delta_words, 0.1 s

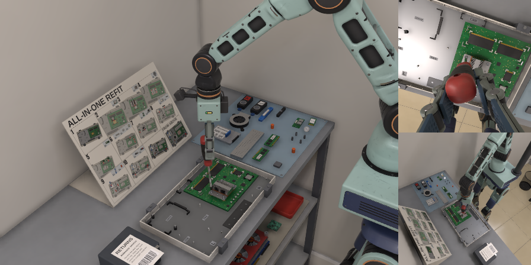R 2 883 1105, -1 100 -3, 2 3 100, 30. Base. Camera 1077, -2 60 80, 100 3 0

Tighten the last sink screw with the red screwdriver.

R down 1 near 1 ccw 28 close 9 B500500500
